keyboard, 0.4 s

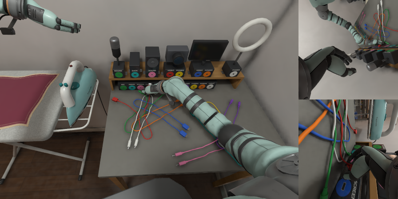R 22 591 516, -6 79 61, -100 -3 -5, 10, tips 14 23 90, 15 55 91, 6 37 63. L -237 225 464, 45 53 72, -85 0 53, 20, tips 13 -23 105, 18 -55 105, 4 -56 105. Base. Head -19 46. Camera 606, 3 79 61, 100 -3 0

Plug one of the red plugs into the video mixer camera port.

R> a2 s1 x1 thumb 0 1 1 index 0 3 1
